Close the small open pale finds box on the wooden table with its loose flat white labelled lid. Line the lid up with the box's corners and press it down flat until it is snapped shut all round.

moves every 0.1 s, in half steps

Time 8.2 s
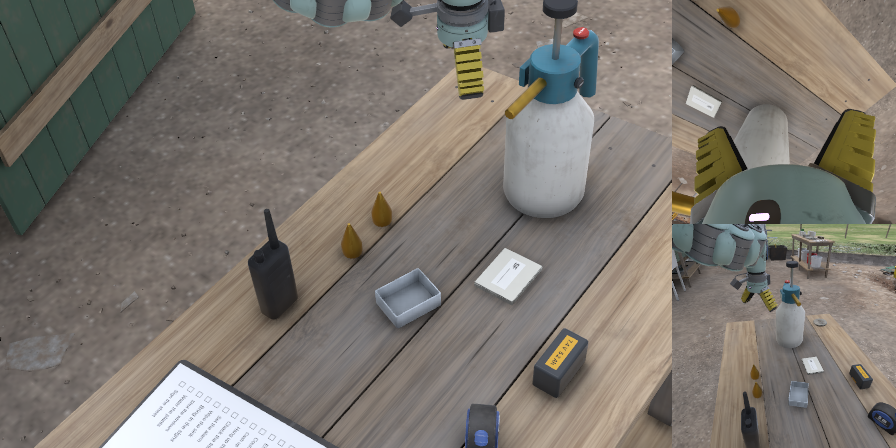C546 R525700514501600501490500600087e494645486

R500500500500500500489
R496502498498496504500
R492506496496490508500
R487510492493480515500
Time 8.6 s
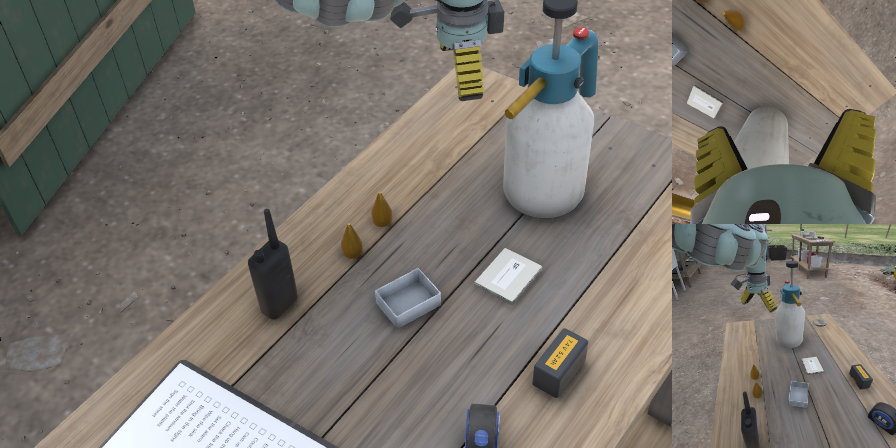C546 R524701513498600499488501599087e495645486

R483512490491472519500
R482514488488468521500
R481514487486468522500
R481514484485468520500
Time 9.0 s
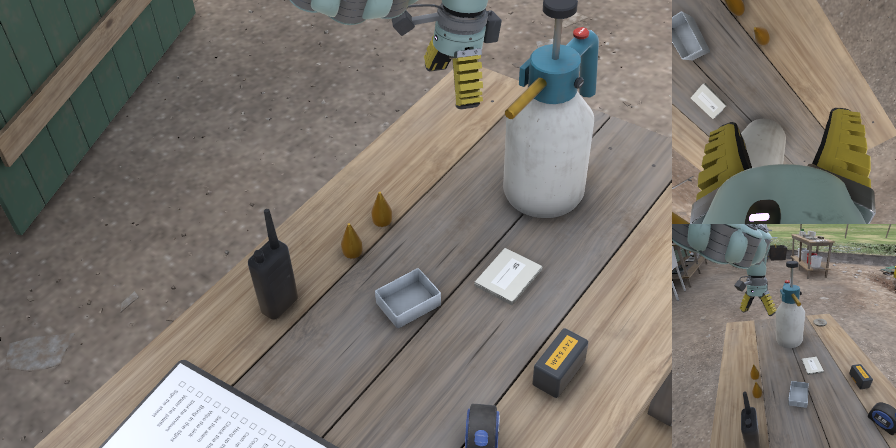C546 R520704510484598488464506593077e500645488

R484512484486466518500
R486512480484466519500
R488512479483466517500
R489512481483466517500
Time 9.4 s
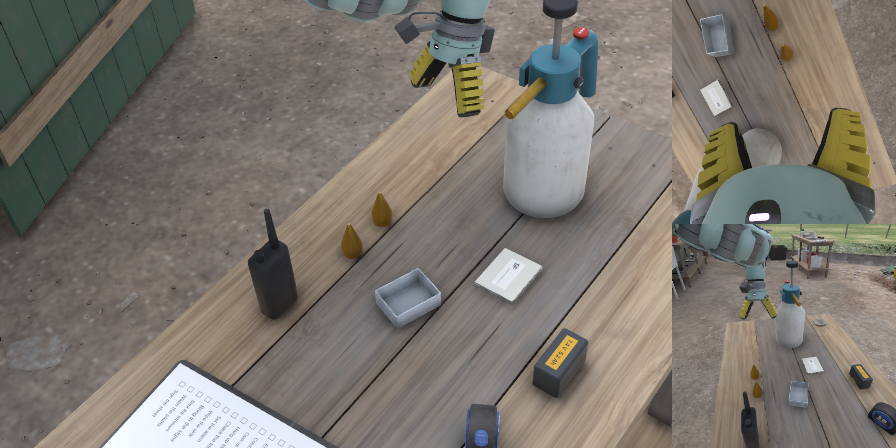C546 R517707507477593472442510581077e504646491

R489512481483466514500
R492512479483466514500
R491512477482466513500
R494512477484466512500
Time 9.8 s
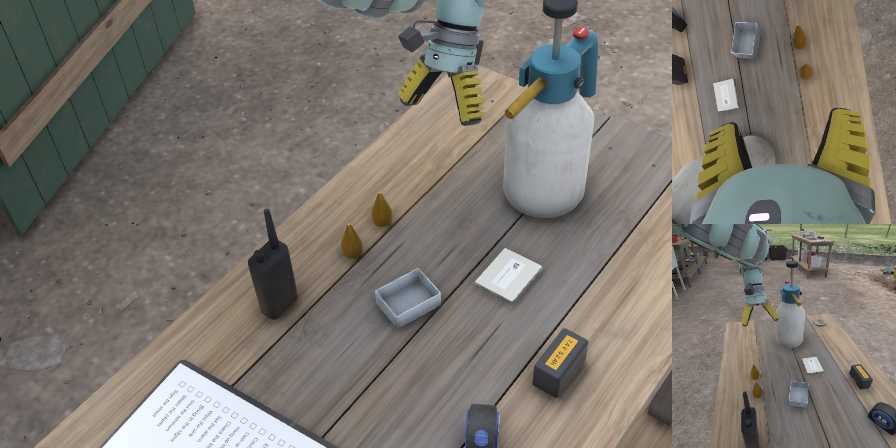C546 R515709502477587456423512563077e506648494

R494512475483466510500
R495512472483464510500
R496514471481464508500
R498514470483464507500
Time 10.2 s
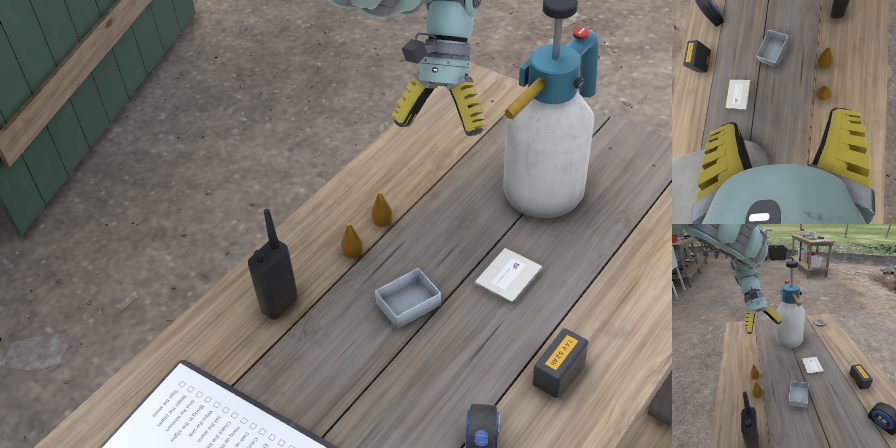C546 R514712497484579440409513541077e506650496

R501514470483462504500
R501516467483462504500
R503518466485462503500
R506518464488462504500
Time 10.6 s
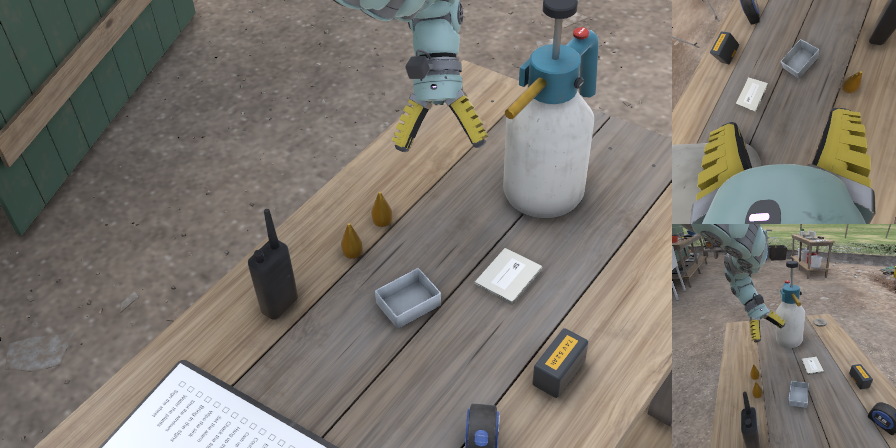C546 R514716490500571430402513513077e505652497

R508520460488462504500
R513522459490460503500e500506483
R514526458493460500500
R519528454498460501500
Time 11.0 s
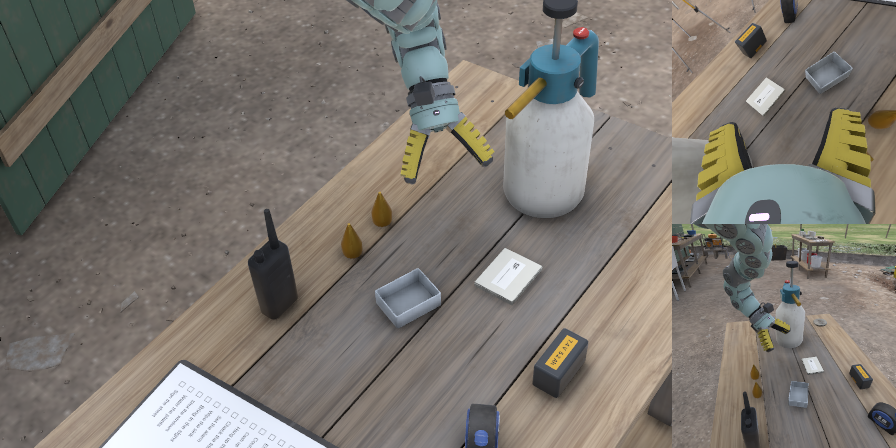C546 R517721481519567428402511485077e505655493

R524530451500460503500
R527532449503460505500
R530534449507460507500
R533532450510462510500
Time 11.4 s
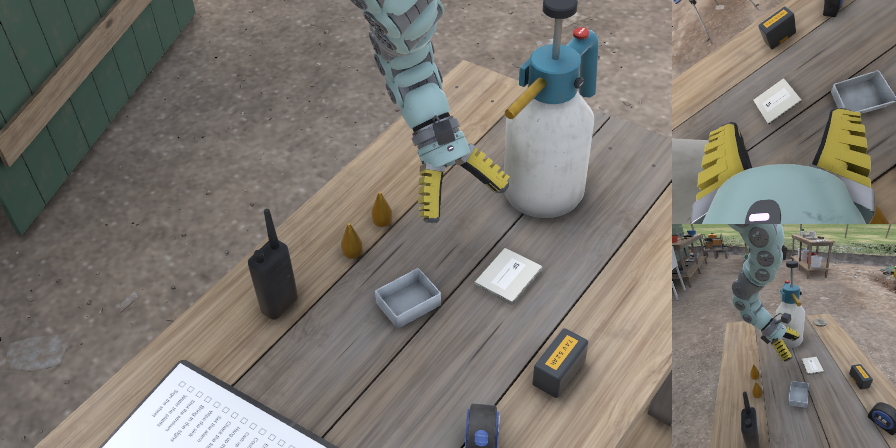C546 R522728471535570437410508458077e504656484

R535532453511462512500
R536532454512462513500
R537530456510464515500
R535526460509466516500
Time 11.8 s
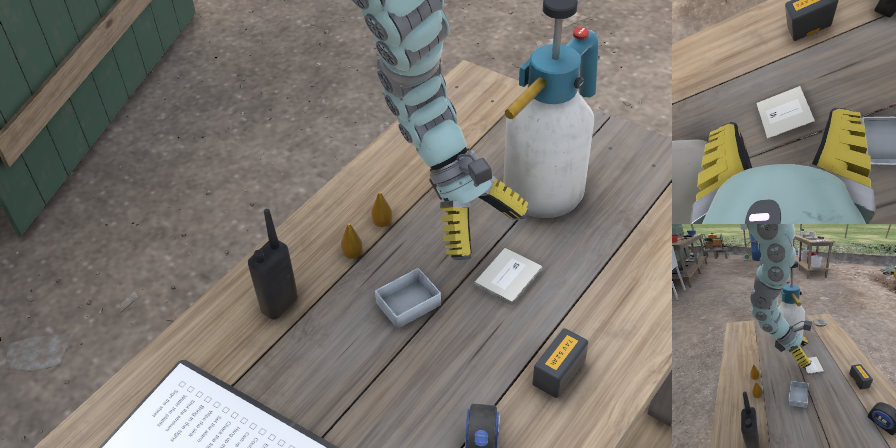C546 R530734462543577452423504437077e505655474

R533522464508468514500
R525518473506474513500
R516512481504480509500
R509506491502488506500
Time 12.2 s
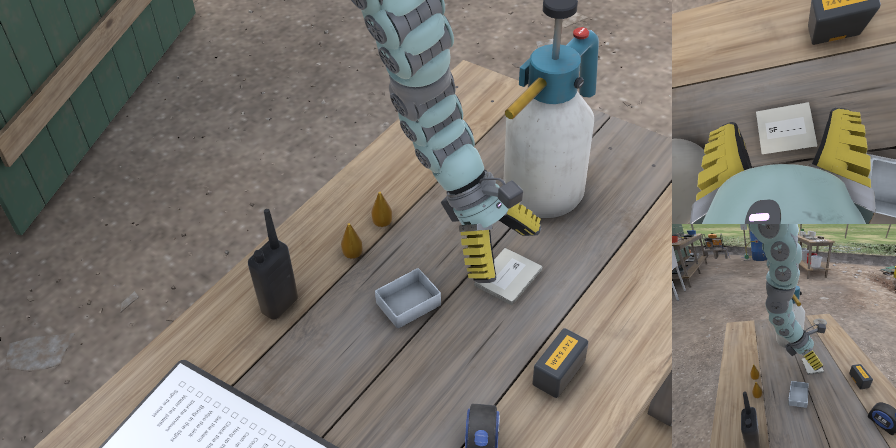C546 R535738456544582463435500424077e506655469

hold
hold
hold
hold
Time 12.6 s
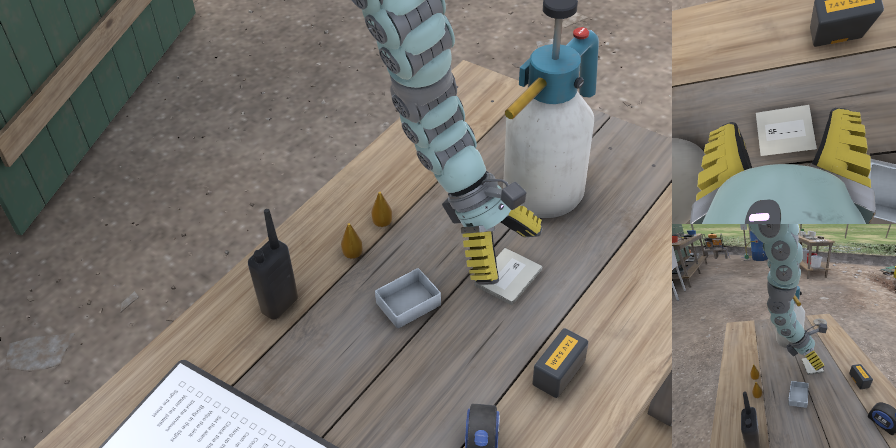C546 R535738456544582463435500424077e506654469

R503516500
R507530500
R508540501500498500500
R507540500e488542538
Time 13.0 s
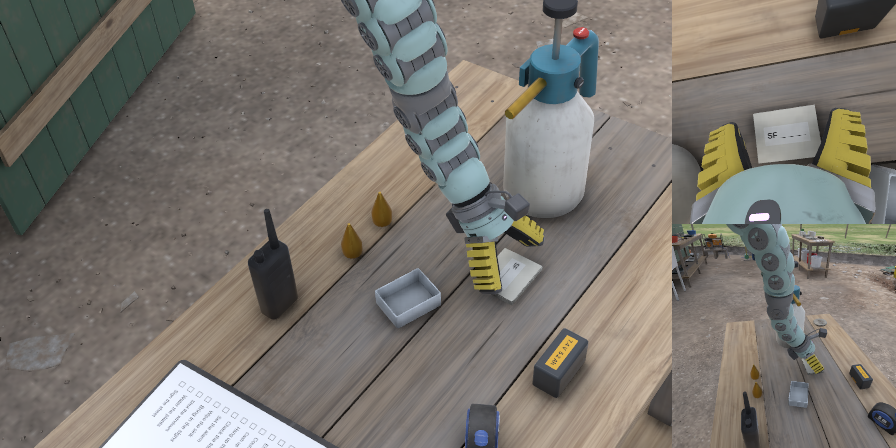C546 R536744456544582463436500423077e504660472

R506534501e490536537
R501522502e490526527
Re493512515
R502502499
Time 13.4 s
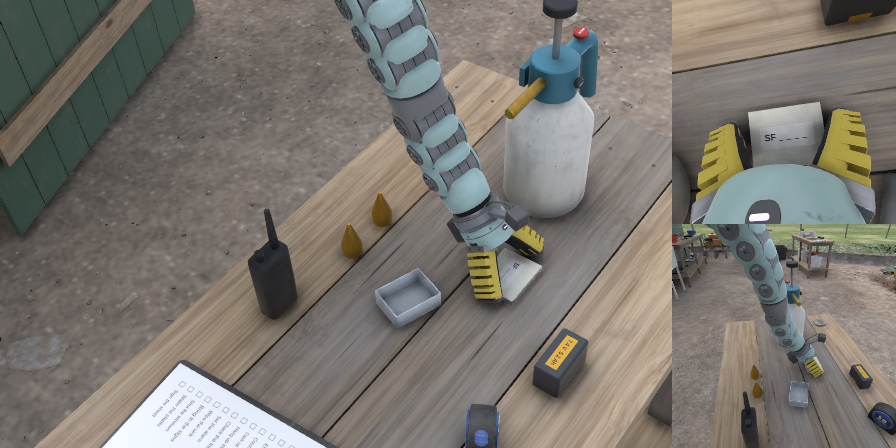C546 R537748456544582463436500423077e502665478

hold
hold
R497500500500500500488
hold
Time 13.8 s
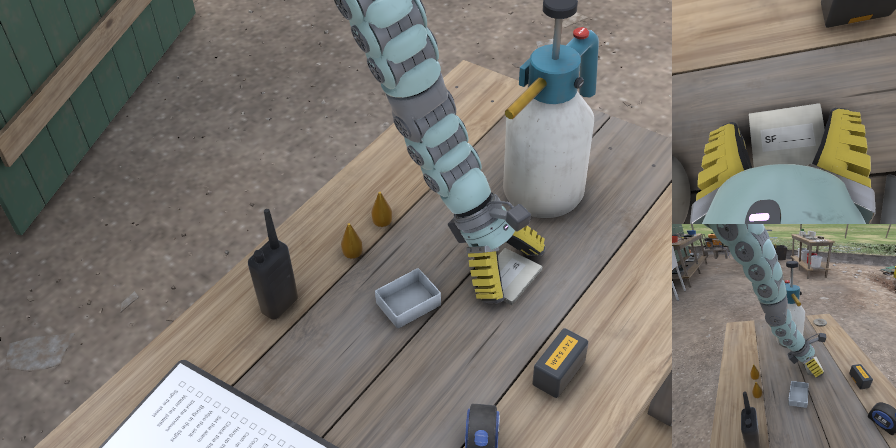C546 R537748456544582463436500423077e502666479

R500500500
hold
hold
hold
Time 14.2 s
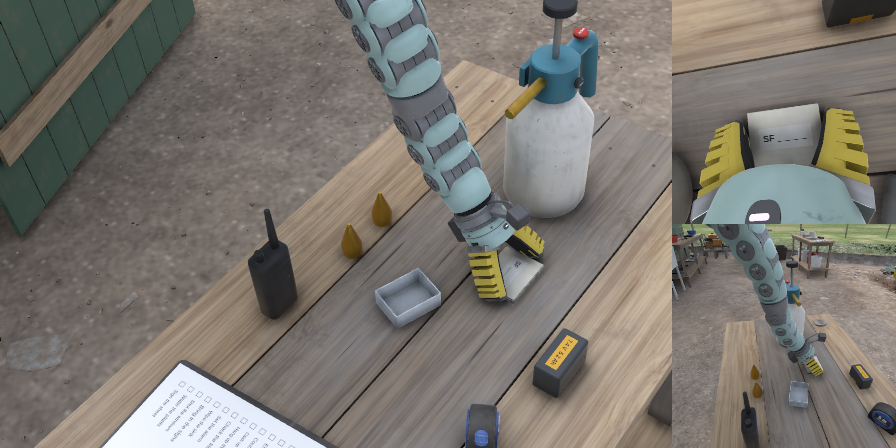C546 R537748456544582464436500423071e502665478

hold
hold
R499500498500500500493
R498486497500500500504
R495470496
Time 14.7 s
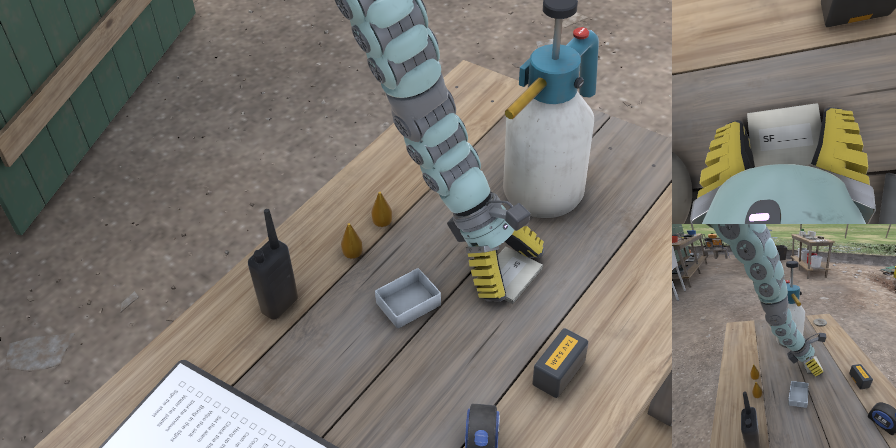C546 R536747457544582464436501423070e503664477

R484456494500502500500e506454449
R468454496500506500500e489454454
R442462495500512500500e469464460
R417480493500520500500
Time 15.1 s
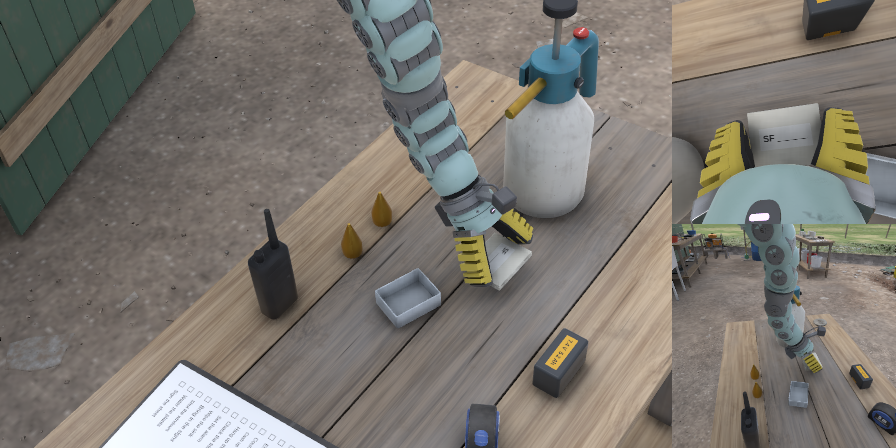C546 R530738455543582462433500426070e502655468

R390500490500526500500
R379508493500530500500
R384508492500530500500
R402506496500526500500
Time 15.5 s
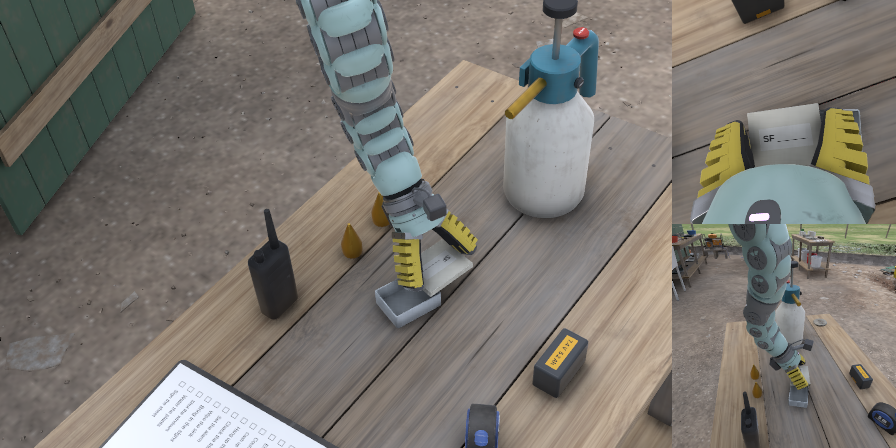C546 R508738454534582454420500440070e486656464

R423504496500520500500
R449502497500512500500
R470502496500508500500
hold
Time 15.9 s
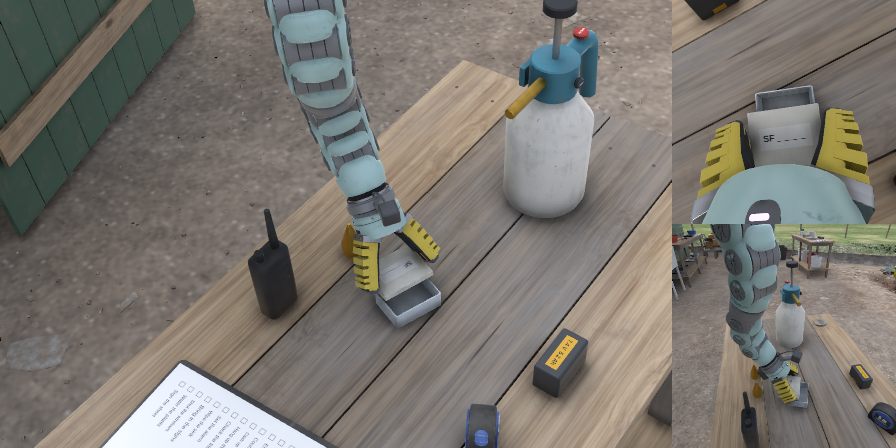C546 R496739453530582451414500449070e477657465

hold
hold
hold
hold
R507502493494500502500
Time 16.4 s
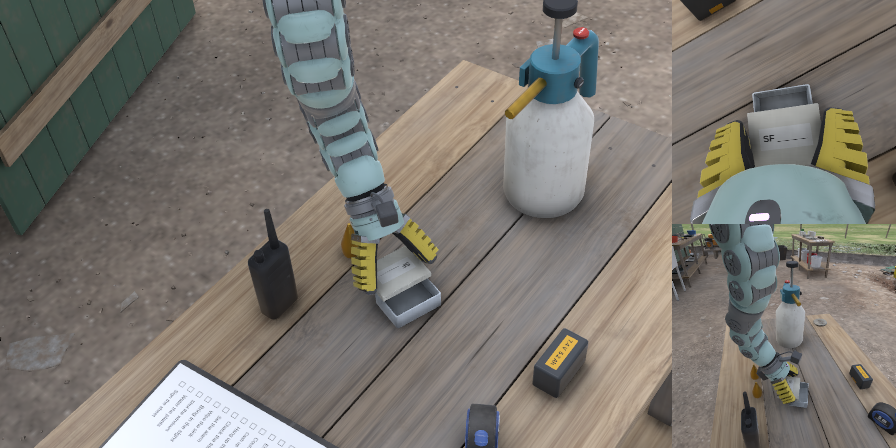C546 R496739453529582450414500449070e477657465

R513504484490500503500
R519506479487500502500
R517506478487500502500
R514504485491500501500
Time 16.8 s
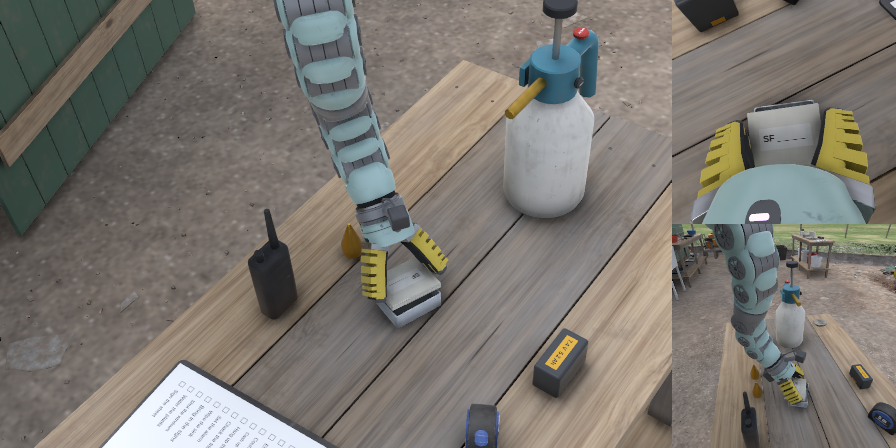C546 R499740449528578443414494449070e480660467

R509502489
R502500489
R498500487
R497500490
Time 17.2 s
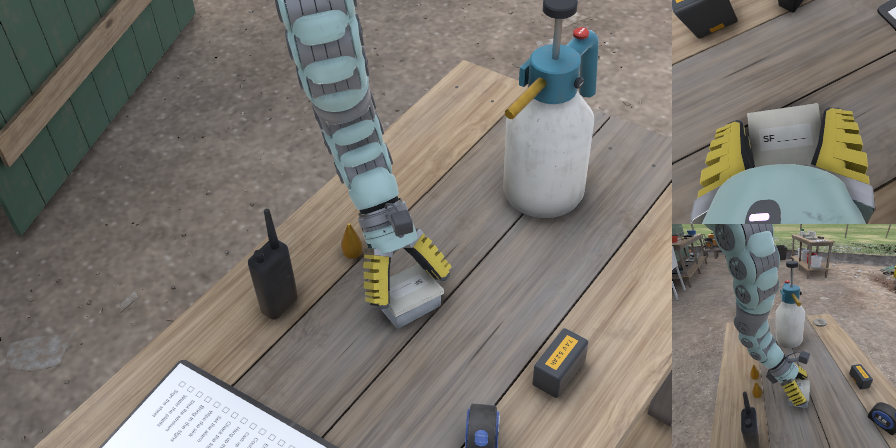C546 R500740446528577443414494450070e481660467

R498502494503498498500
R499504498507498500500
R498506497512500499500
R500508497512500499500
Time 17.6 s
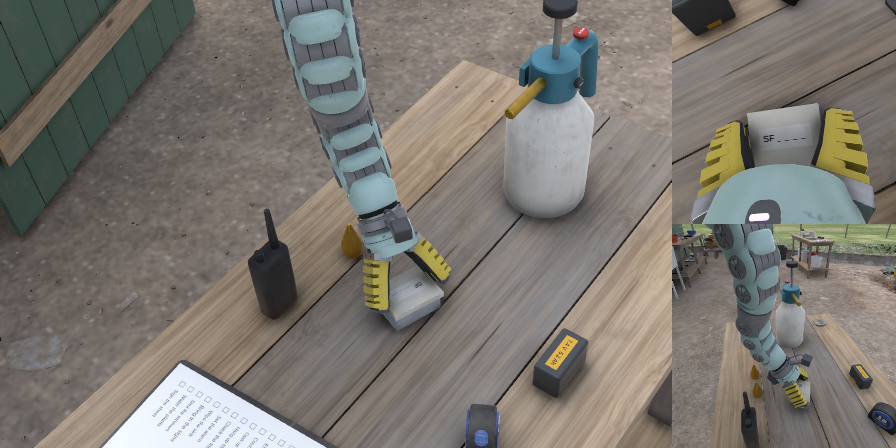C546 R499741445529580448414497449070e480659465

R499508498510500497500
R502506499506500498500
hold
hold
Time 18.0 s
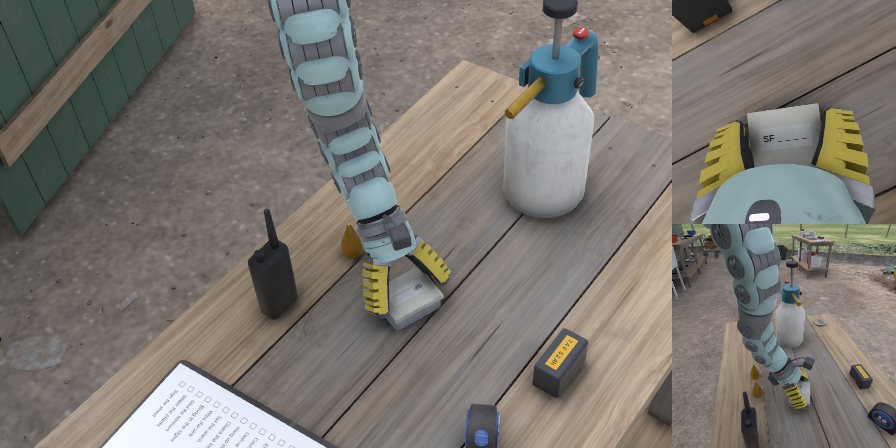C546 R499742445529582450414500449070e479659464

hold
hold
R500502500500500500510
R500502500500500500506
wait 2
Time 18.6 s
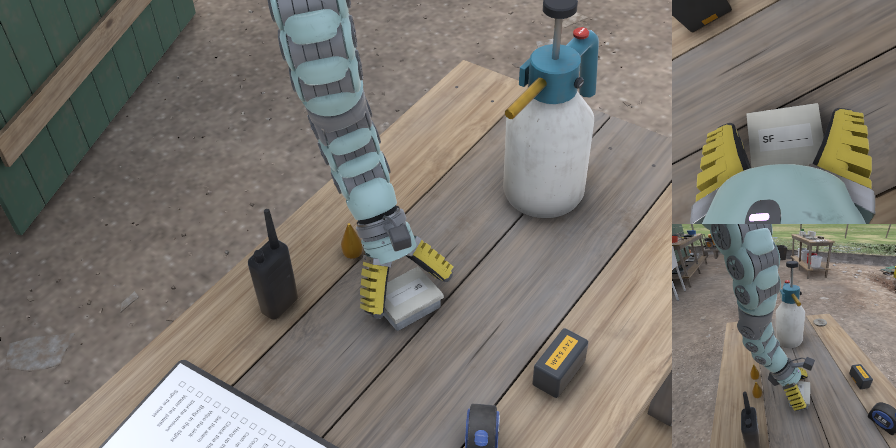C546 R499742445529582450414500449080e479659464

R501494502
R501484502
R502478499
R500478497
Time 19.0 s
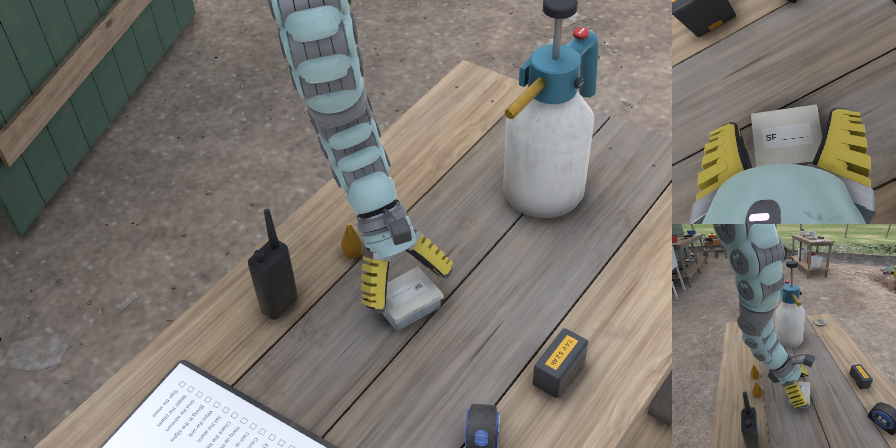C546 R500739445529582451414500449077e480657462

R502484499
hold
hold
hold
hold
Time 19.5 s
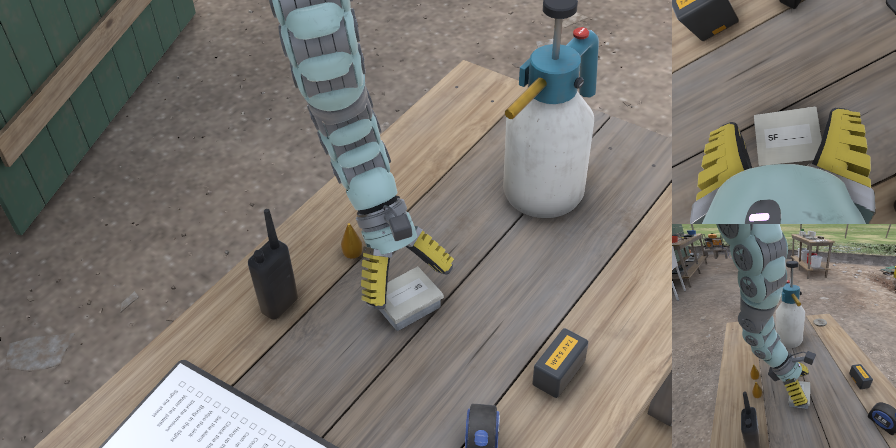C546 R500738445529582450414500449077e480655461

R498500501501500502468
hold
R500500500500500500500
hold
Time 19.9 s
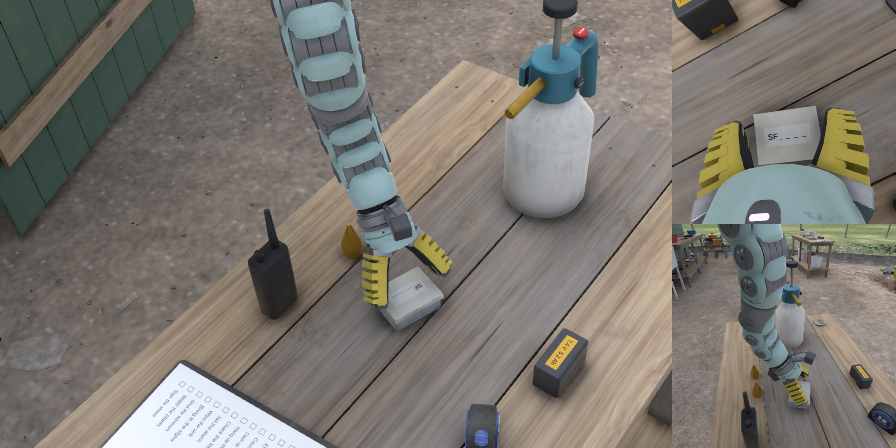C546 R500738445529582451414500449069e480655461

hold
hold
hold
hold
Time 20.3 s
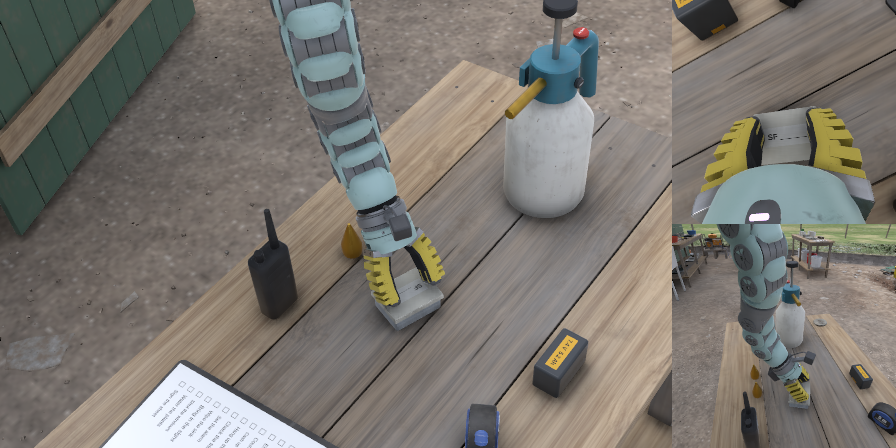C546 R500738445529582451414500449047e480655461

hold
R500504500
R501510502
R502512499
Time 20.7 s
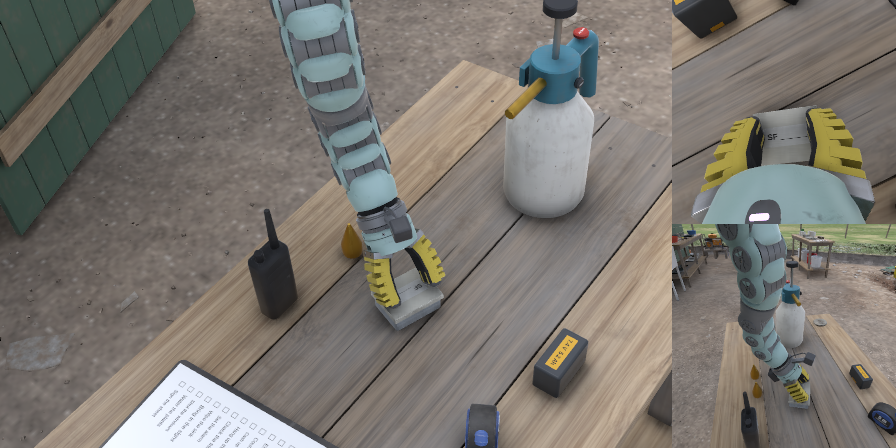C546 R500739446529582451414500449047e480656462

R502510499
R500510497500500500497
R500514497500500500506
hold
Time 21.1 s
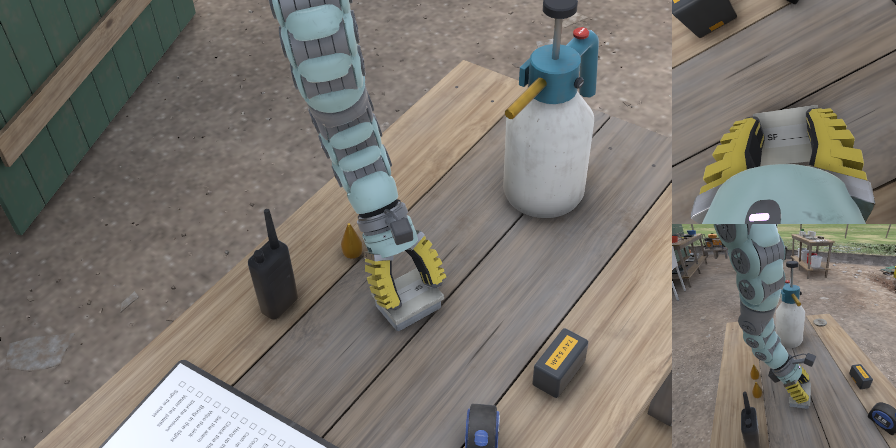C546 R500739445529582451414500449048e480656462

hold
hold
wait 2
R500516497
R500520497
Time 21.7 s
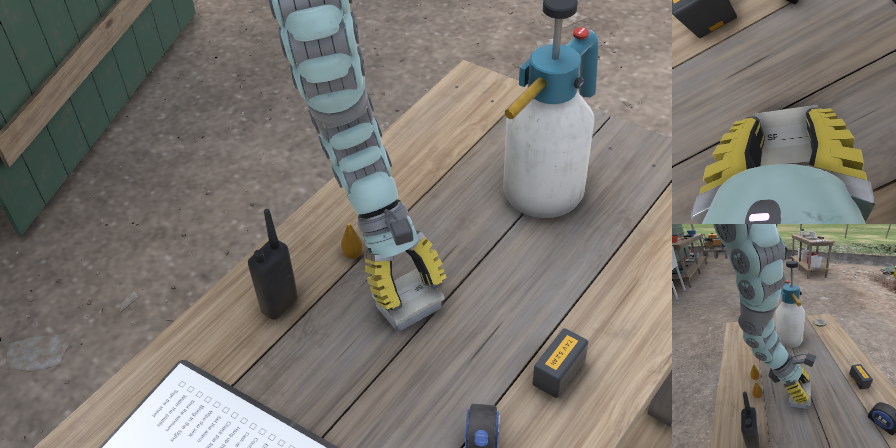C546 R500740445529582451414500449047e480656462

R500522497
R497500500
hold
R499504498
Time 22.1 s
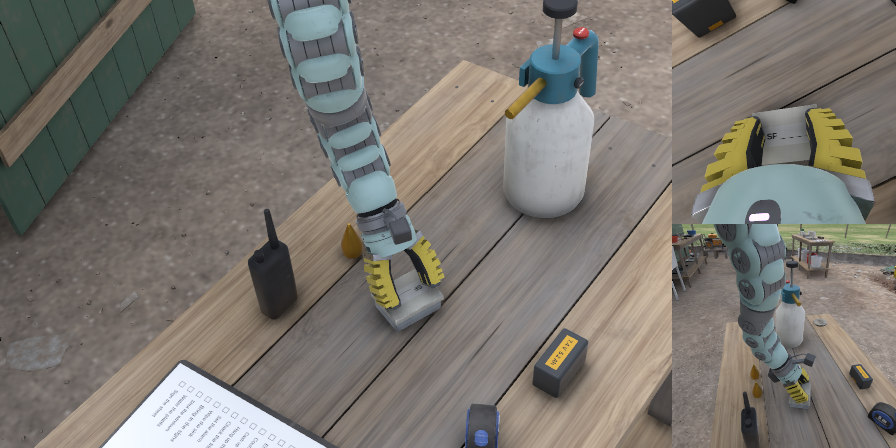C546 R500739445529582451414500449046e480656462

R500504500500500500509
hold
R501498502500500500540
R501484504500500500540
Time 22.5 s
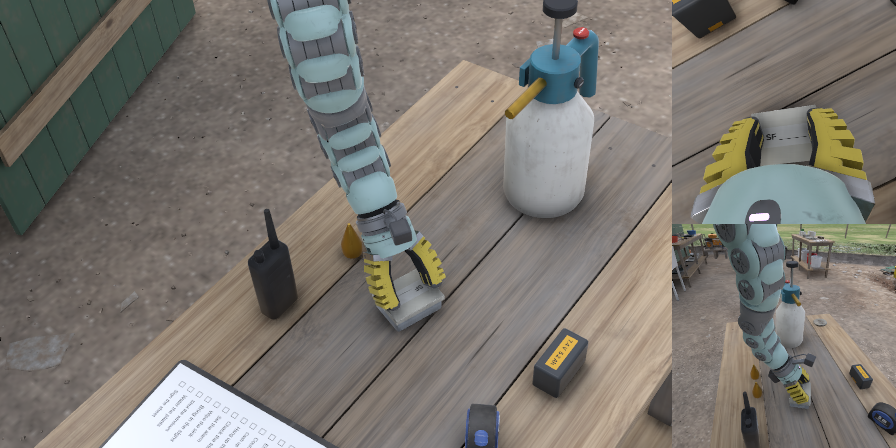C546 R500739445529582451414500449053e480656462

R499464508500500500533
R490444517
R484436526
R486446525
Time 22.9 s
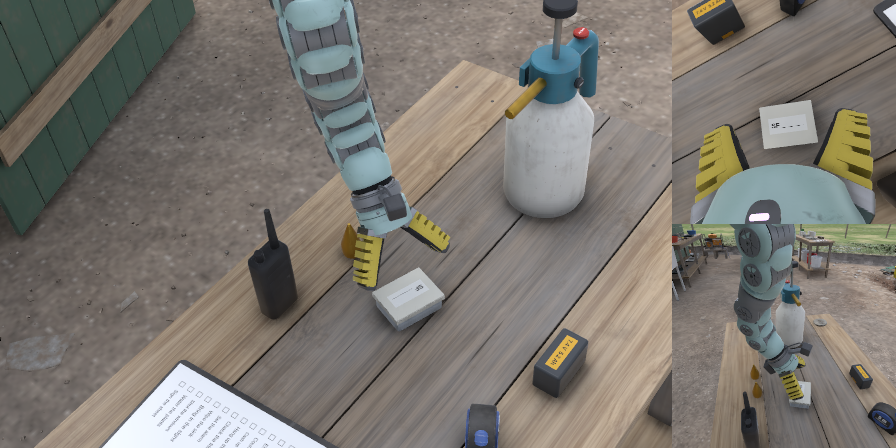C546 R498729449529582451414500449085e480648458

R492462516
R496482508
hold
R498500501
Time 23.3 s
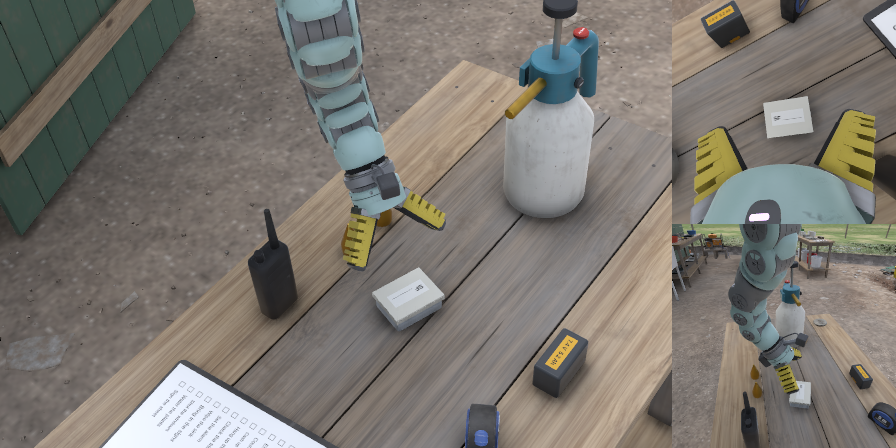C546 R497724451529582451414500449087e480645457

hold
hold
hold
hold
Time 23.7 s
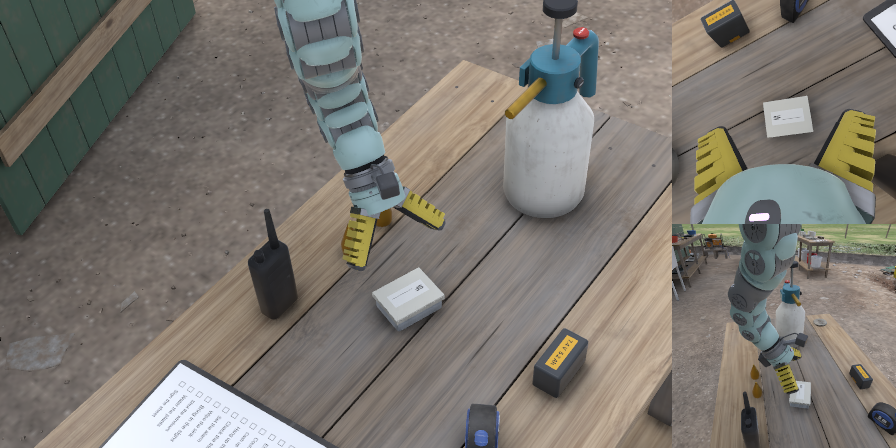C546 R497724451529582451414500449087e480645457

hold
hold
hold
hold
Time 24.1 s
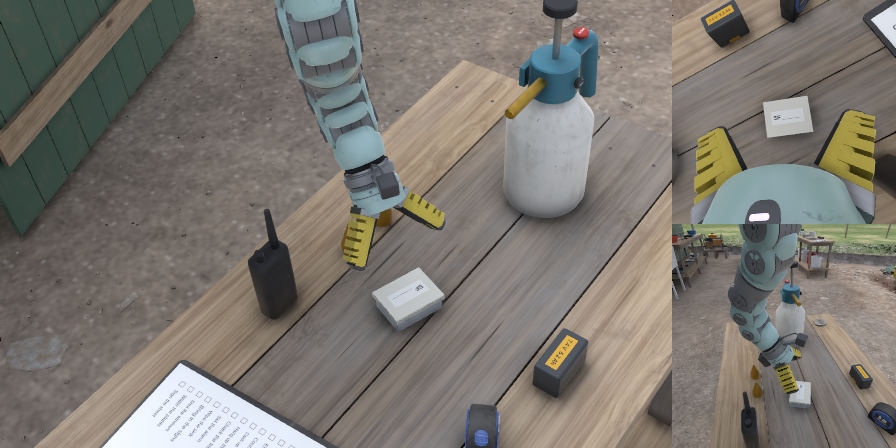C546 R497724451529582451414500449087e480645457

done
